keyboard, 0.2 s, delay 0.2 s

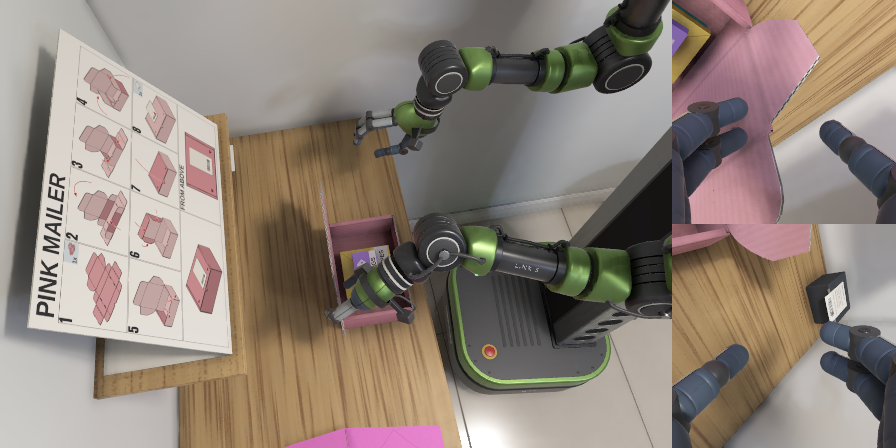R 26 921 620, -77 63 -7, -64 -76 12, 49, tips 0 -34 145, 12 33 147, -12 33 146. L -34 916 280, -51 86 6, -59 -29 -75, 50, tips 0 34 145, 12 -33 147, -12 -33 146. Base. Camera 1966, -5 90 43, 100 5 0

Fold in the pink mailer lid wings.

R> a2 s1 i4 q7 j1 L> x1
